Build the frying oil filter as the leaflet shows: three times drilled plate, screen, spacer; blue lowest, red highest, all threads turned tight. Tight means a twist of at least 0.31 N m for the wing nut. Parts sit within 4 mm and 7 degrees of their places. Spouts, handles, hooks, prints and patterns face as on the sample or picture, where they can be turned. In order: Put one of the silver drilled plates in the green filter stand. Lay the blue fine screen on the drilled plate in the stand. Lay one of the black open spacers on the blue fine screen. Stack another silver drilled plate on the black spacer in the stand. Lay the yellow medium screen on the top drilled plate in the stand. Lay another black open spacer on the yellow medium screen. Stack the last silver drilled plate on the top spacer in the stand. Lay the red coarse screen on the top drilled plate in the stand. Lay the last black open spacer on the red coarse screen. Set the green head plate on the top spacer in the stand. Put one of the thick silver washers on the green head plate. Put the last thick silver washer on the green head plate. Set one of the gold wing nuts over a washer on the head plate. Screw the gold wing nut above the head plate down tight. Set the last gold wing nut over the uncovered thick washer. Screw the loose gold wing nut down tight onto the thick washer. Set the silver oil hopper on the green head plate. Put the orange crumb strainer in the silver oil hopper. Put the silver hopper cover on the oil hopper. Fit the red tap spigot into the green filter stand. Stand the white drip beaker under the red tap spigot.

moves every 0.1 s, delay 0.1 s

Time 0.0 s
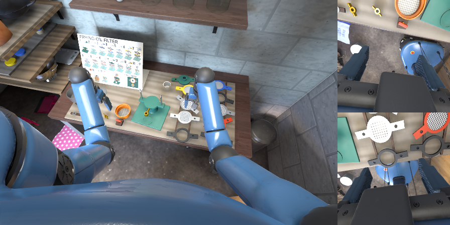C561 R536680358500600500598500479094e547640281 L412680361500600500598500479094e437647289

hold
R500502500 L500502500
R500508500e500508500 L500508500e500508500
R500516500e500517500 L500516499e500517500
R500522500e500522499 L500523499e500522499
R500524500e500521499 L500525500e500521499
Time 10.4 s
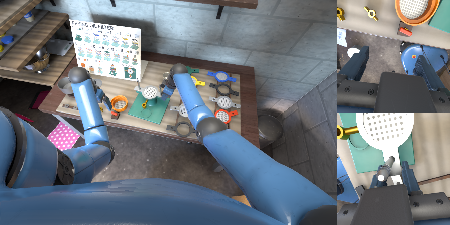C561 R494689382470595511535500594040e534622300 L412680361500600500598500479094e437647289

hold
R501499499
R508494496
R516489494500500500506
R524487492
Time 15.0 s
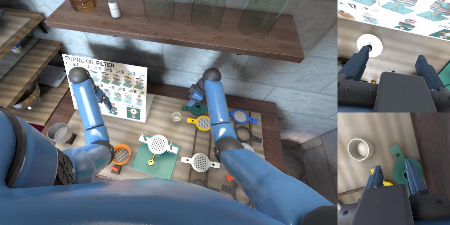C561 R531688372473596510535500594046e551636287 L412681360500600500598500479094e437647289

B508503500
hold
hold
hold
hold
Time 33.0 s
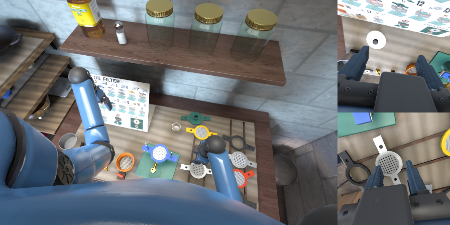C561 R541706300487599505537501593046e555652218 L412680361500600500598500479094e437647289

R554507513499501496500
R554507514500501497500
R555507514500501497500
R555507514499501497500
R555507514499501497500
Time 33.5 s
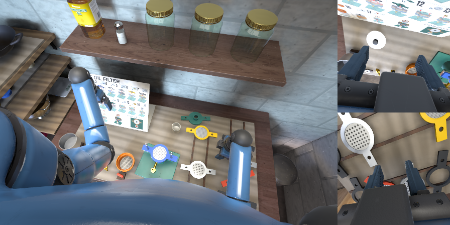C561 R571710307491600503539501592046e552654229 L412680361500600500598500479094e437647289

R555507514499501497500
R555507514499501497500
R555507514499501497500
R555507514499501497500
R555508514500501497500
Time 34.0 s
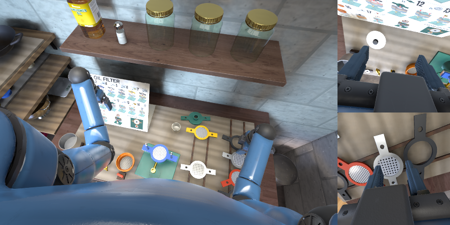C561 R601714314495600501541501591046e561653245 L412680361500600500598500479094e437647289

R554510514500502497500
R548515512499502497500
R540518510499501497500
R525519507499501497500
R511517504
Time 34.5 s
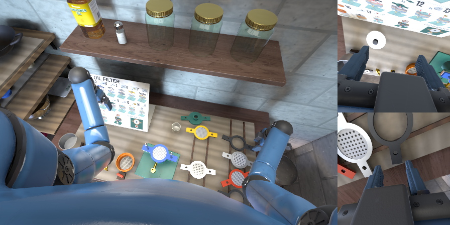C561 R624722319499600500543501590046e574648259 L412680361500600500598500479094e436647289

R503510501
hold
R500500500
hold
R500501501
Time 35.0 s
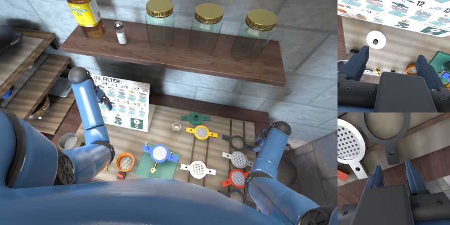C561 R625725319500600500544500590046e576647260 L412680361500600500598500479094e437647289

R499510500
R499519498
R499521498
R500518500
R500514500
